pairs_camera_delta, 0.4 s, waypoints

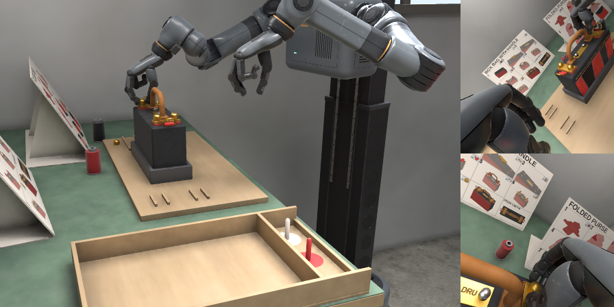R -255 -158 1474, -1 95 32, -99 3 -10, 13, tips 16 32 123, 25 63 125, 6 60 124, -13 42 57. L 49 -151 1169, 0 95 32, 100 -1 3, 22, tips 17 -27 124, 25 -66 125, 6 -66 125, -13 -41 66. Base. Camera 519, 1 -95 -32

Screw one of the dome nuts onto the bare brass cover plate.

R: position x=-1 y=-2 z=+2 rotation rx=+0.6 ry=-48.7 rz=-16.9 grip=+4 thumb thumb_x=+0 thumb_y=-1 thumb_z=-1 index index_x=+0 index_y=+2 index_z=-1 middle middle_x=+0 middle_y=+2 middle_z=-1 ring ring_x=+0 ring_y=+0 ring_z=+0 | L: position x=-1 y=-1 z=+1 rotation rx=-0.1 ry=+0.0 rz=+0.0 grip=+1 thumb thumb_x=+0 thumb_y=+0 thumb_z=+0 index index_x=+0 index_y=+0 index_z=-1 middle middle_x=+0 middle_y=+0 middle_z=+0 ring ring_x=+0 ring_y=+0 ring_z=+0 | base forward=+0 left=+0 turn_left=+0.0
